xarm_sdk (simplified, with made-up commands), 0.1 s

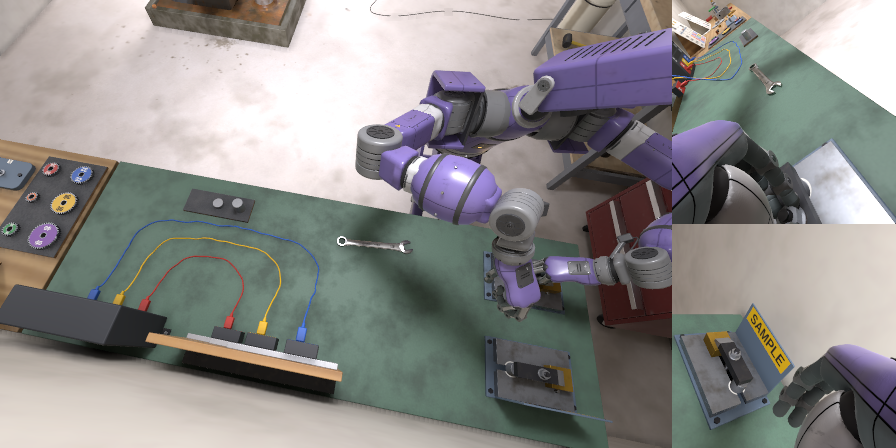R 560 -139 246, 1 0 -100, 90 43 1, 48, tips 15 15 124, 24 78 126, 6 78 125, -10 40 66. L 472 78 86, 0 0 -100, 17 99 1, 11, tips 16 -35 123, 23 -61 124, 6 -62 124, -10 -43 56. Base. Camera 694 -506 878, -40 3 -91, -2 100 4
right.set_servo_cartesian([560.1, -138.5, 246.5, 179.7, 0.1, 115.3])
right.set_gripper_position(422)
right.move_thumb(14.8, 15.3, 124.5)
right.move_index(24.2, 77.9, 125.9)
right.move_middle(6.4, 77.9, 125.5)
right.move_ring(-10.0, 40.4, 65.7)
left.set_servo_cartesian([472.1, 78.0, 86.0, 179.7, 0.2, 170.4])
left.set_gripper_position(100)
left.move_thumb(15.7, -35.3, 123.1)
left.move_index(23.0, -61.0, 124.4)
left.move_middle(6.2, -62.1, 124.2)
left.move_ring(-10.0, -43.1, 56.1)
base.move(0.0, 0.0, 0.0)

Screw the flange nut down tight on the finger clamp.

right.set_servo_cartesian([559.9, -139.3, 242.4, 180.0, 0.0, 115.2])
right.move_thumb(14.9, 14.5, 124.5)
right.move_index(24.6, 78.0, 125.9)
right.move_middle(6.3, 77.7, 125.4)
right.move_ring(-10.0, 40.4, 65.2)
left.set_servo_cartesian([473.1, 76.9, 86.0, 179.7, 0.2, 140.9])
left.set_gripper_position(0)
left.move_thumb(14.0, -59.4, 112.1)
left.move_index(21.4, -50.0, 119.9)
left.move_middle(5.8, -50.2, 118.8)
left.move_ring(-9.9, -42.3, 55.7)
base.move(-0.1, -0.2, 0.0)
